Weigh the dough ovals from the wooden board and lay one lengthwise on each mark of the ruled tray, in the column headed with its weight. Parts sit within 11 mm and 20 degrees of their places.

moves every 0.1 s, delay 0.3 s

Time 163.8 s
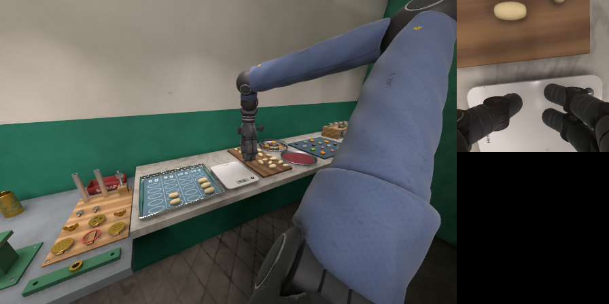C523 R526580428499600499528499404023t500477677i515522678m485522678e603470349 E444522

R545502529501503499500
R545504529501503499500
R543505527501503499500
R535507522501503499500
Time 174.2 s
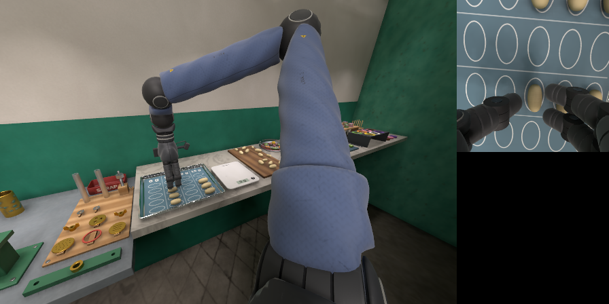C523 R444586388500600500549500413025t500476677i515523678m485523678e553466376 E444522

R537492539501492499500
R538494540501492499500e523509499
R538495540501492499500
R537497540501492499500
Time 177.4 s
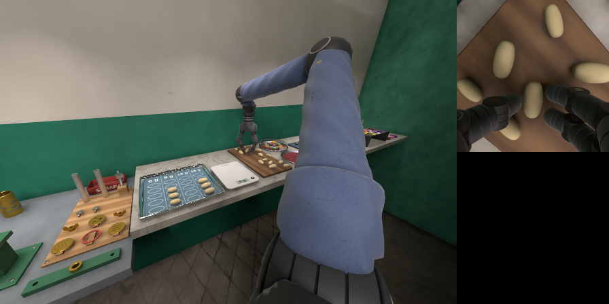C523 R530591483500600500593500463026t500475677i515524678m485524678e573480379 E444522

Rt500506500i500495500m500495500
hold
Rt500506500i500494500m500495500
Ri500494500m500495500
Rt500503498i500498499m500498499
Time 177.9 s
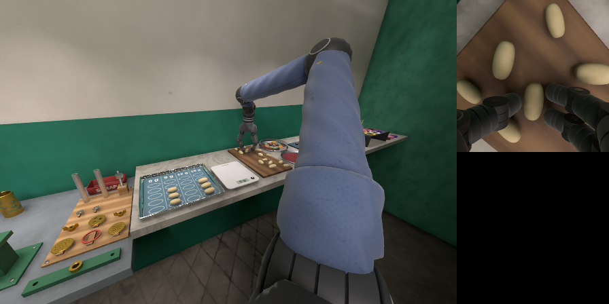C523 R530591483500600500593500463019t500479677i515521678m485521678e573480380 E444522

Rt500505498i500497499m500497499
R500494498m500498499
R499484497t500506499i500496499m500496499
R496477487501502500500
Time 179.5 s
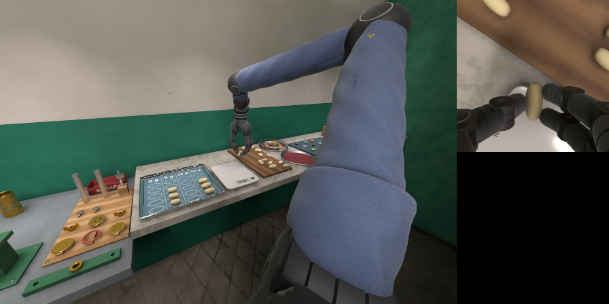C523 R513580437501600502581500441014t500482677i515519679m485519678e591469359 E444522

R488517466499506500500
R493520479
R497517490
R499510497
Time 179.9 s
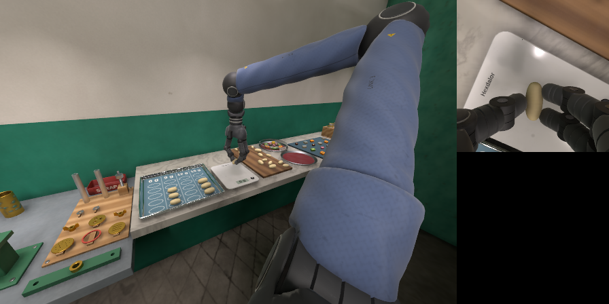C523 R506583420501600501575500434014t500482677i515519679m485519678e596472359 E444522

hold
R500499498
hold
hold
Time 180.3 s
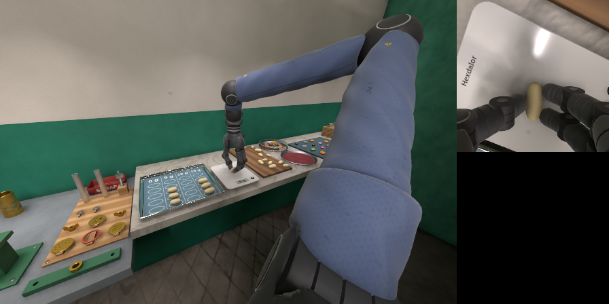C523 R505590417500600500574500433014t500482677i515519679m485519678e596475361 E444522

R500499499t500502499i500498499m500498499
Rt500501500i500499500m500499500
Rt500498500i500502500m500502500
Rt500497500i500503500m500503500
Rt500496500i500504500m500504500
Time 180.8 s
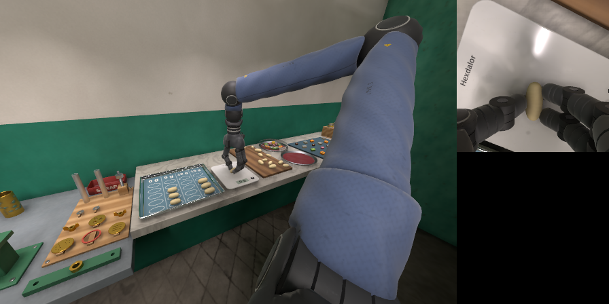C523 R505590417500600500574500433015t500482677i515519679m485519678e597475361 E444522

Rt500494500i500504500m500505500
Rt500496500i500502500m500502500
Rt500498499
hold
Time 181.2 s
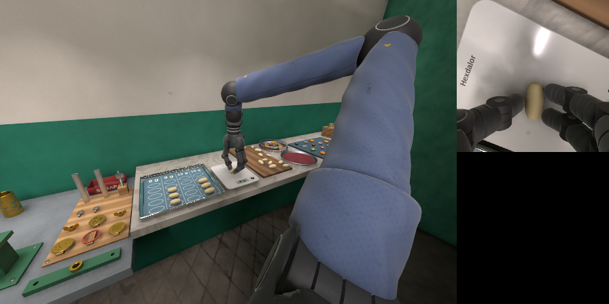C523 R505590417500600500574500433024t500476677i515523679m485523678e597475361 E444522

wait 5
Rt500505500i500493499m500494499
R500499499
Rm500494500
Ri500495500m500495500
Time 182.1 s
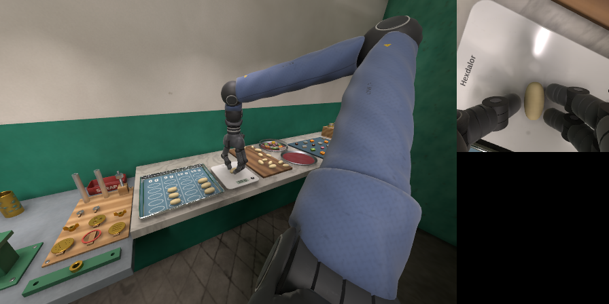C523 R505590417500600500574500433025t500475676i515523679m485523678e597475361 E444522

Rt500502499i500499499m500499499
Rt500504499i500498499m500499499
R500493499500501500500t500505498i500498499m500498499
R498483498500502500500t500505499
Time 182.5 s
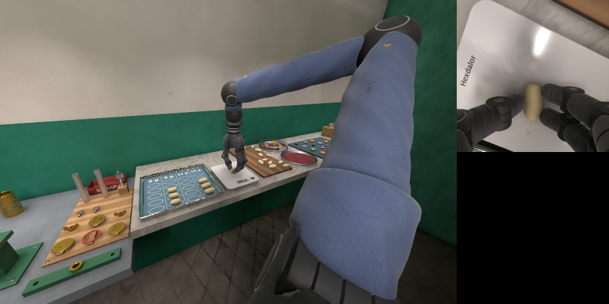C523 R505590417500600500574500433016t500479677i515517678m485518678e597475361 E444522

R486478496500505500500
R468480493500509500500i500497499
R454487491500511500500t500503499i500496499
R447494489500512500500
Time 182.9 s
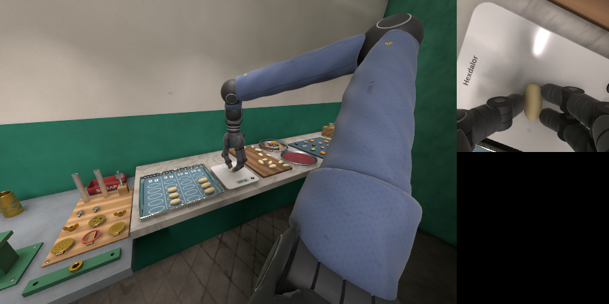C523 R504586416500600500573500432015t500480676i515518678m485518678e595473360 E444522

R447500489500513501500
R447505489500513501500
R453512490500512501500
R463520491500511501500
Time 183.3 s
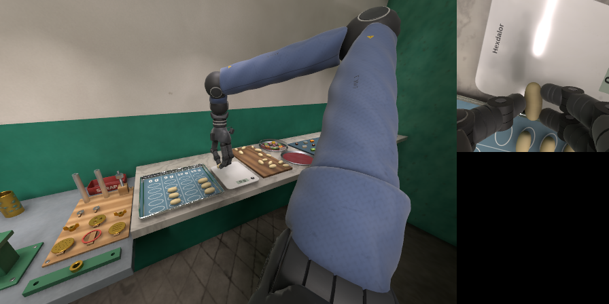C523 R481582413501600500558500419015t500481677i515517678m485518678e579469367 E444522

R477522494500508502500
R490519497
R499511499
R501504499
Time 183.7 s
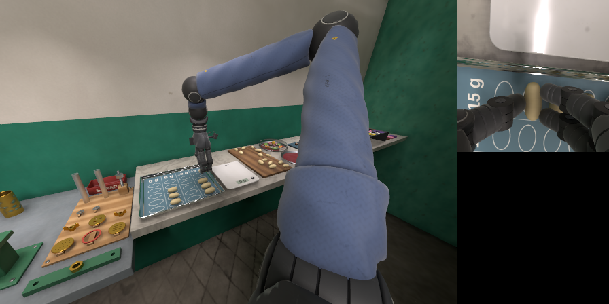C523 R466589410501600500546499411015t500481677i515517678m485518678e565470375 E444522

hold
hold
hold
Rt500502500i500499500m500499500
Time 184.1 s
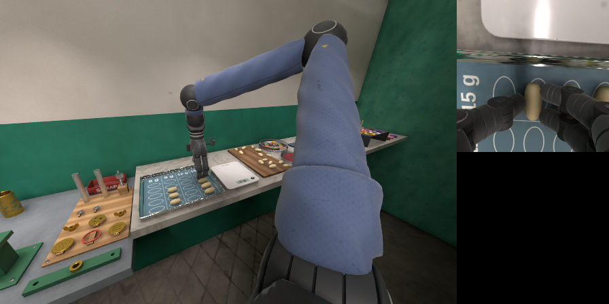C523 R465594409500600500545500410014t500481677i515517678m485518678e566472377 E444522

Rt500499500i500499500m500499500
Rt500498500i500502500m500502500
Rt500498500i500502500m500502500
hold
Ri500502500
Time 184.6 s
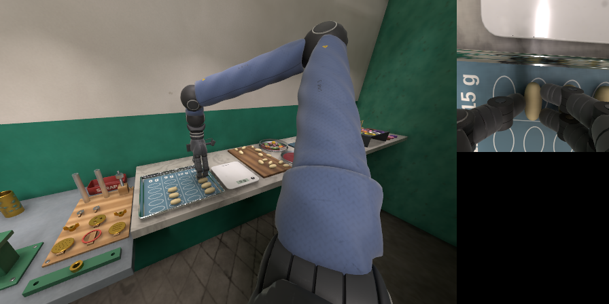C523 R465594410500600500545500411016t500480677i515517678m485518678e566472377 E444522

hold
hold
R500488499500499500500t500497500i500503500m500502500
R502478501500497500500
R509475509501491500500m500502500
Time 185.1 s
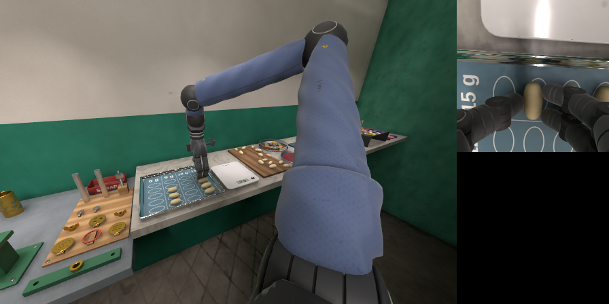C523 R465594410500600500545500411019t500478677i515520678m485520678e566472377 E444522

R517480519501485500500
R522485526500483499500
R523489529500483499500
R524491528500482500500
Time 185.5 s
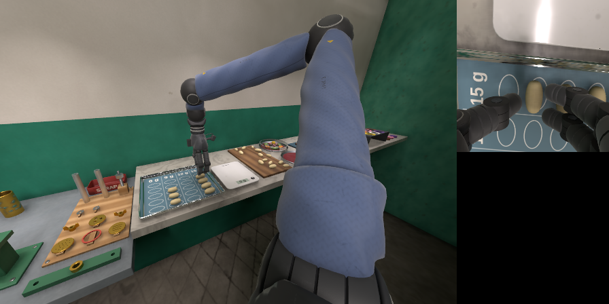C523 R467586413500600501553501415024t500476677i515523678m485522678e569469372 E444522

R524493528501482500500
R524494528501482500500
R524495528501483499500
R524496528501483499500
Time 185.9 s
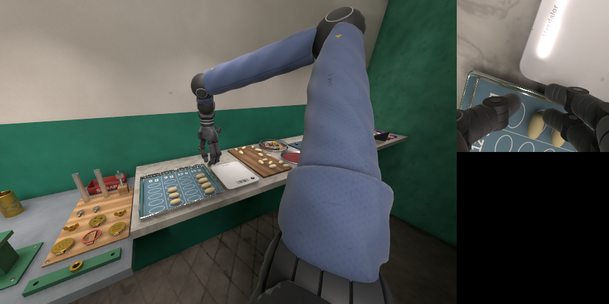C523 R477582425499600499573500432025t500475677i515523678m485522678e572467369 E444522

R524496529501482500500
R524497529501482500500
R524497529501482499500
R524498528501482499500
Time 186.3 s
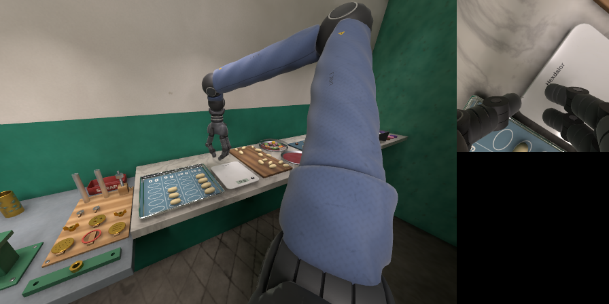C523 R488581438500600500589500454025t500475677i515523678m485522678e572466368 E444522

R524499528501483500500
R525500528501483500500
R525500529501482500500e498510511
R524500529501482500500e498512513
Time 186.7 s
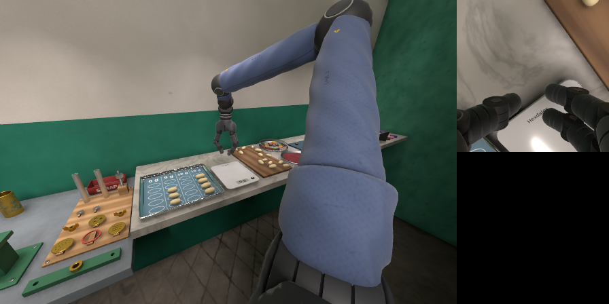C523 R498581451500600500598500479025t500475677i515523678m485522678e570464367 E444522

R524501529501482500500e493508511
R524501528501483499500e488504510
R523503527501483499500
R520506523501484500500
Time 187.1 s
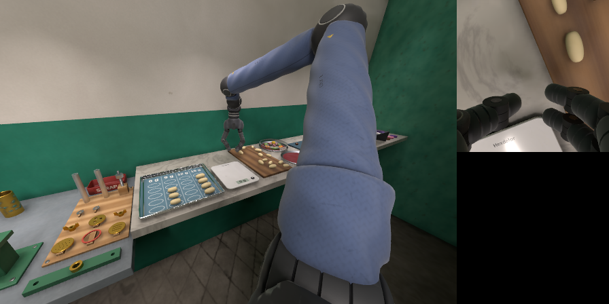C523 R509581464499600500600501505025t500475677i515523678m485522678e568467370 E444522

R516507518501487500500
R510504509501493500500
hold
hold
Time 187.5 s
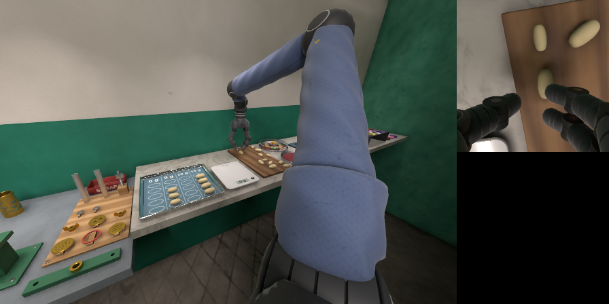C523 R519585476499600500595501531025t500475677i515523678m485522678e564468373 E444522

hold
R500500499500504499500i500501500m500501500
R500501499500508499500
R500501499500510499500
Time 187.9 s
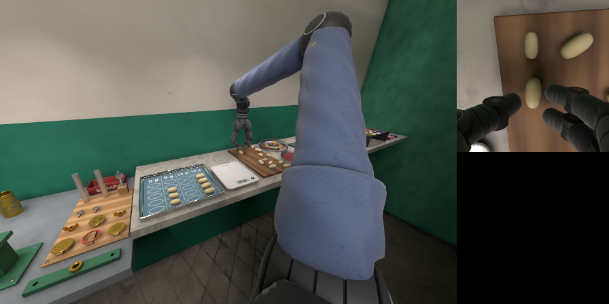C523 R520585477499600500594501533025t500475677i515523678m485522678e564468373 E444522

R500501499500509500500
R499506499500506500500
R500511499
R500511499
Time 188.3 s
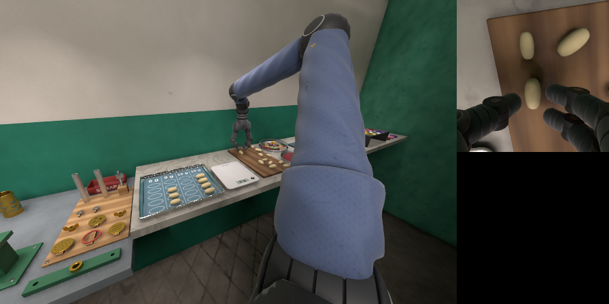C523 R520586477500600500598500521025t500475677i515524678m485523678e565469374 E444522

R500508498
R500503498
hold
hold
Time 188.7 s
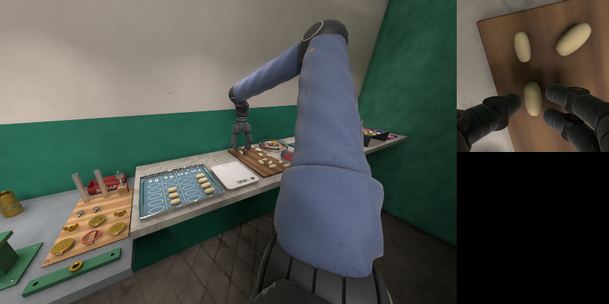C523 R520591477501600500598499519025t500475677i515524678m485523678e565472376 E444522

hold
Rt500505500i500495500m500495500
Rt500506500i500494500m500494500
Rt500506500
Rt500506500i500494500m500494500
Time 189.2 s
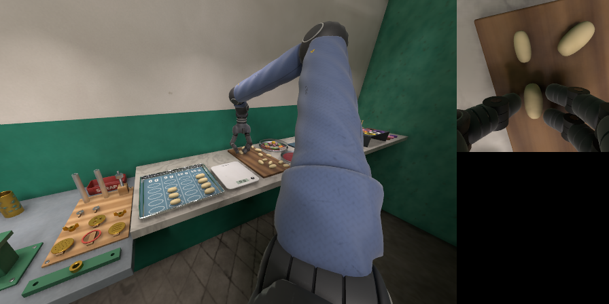C523 R520592477501600500598500519024t500476677i515523678m485523678e566472376 E444522

Rt500501500i500494500m500499500
Rt500502499i500498499m500498499
Rt500505497i500497498m500496498
Ri500499498
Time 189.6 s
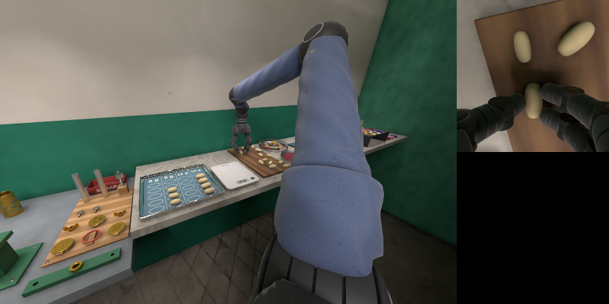C523 R520592477501600500598500519014t500481678i515517679m485518679e566472376 E444522

R500497498t500506498i500498499
R500488497501501500500t500505499i500497499m500496499
R499479494501503500500
R496476478500507500500
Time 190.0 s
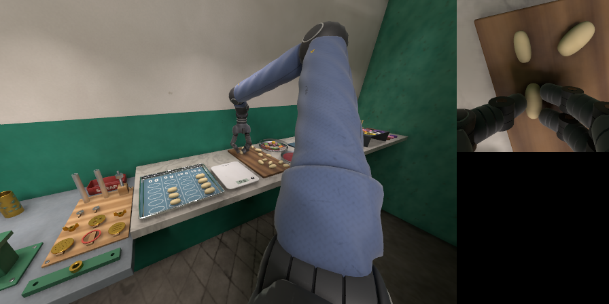C523 R519591476501600500598499519013t500482676i515517678m485518678e566472376 E444522

R492479461500512500500
R490483452500514500500
R489489448499515500500e528500486
R488494448499515500500
